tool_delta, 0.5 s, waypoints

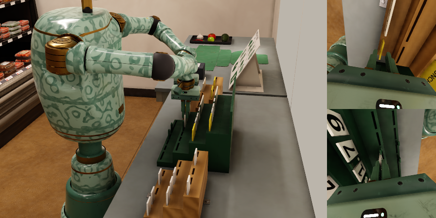R 81 652 1460, 0 100 0, -98 0 20, 4. L 98 686 1719, 1 100 0, 98 -1 -21, 24. Base. Camera 778, -1 39 92, 100 1 0

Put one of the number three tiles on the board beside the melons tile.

R500504511500500500496 L500500500
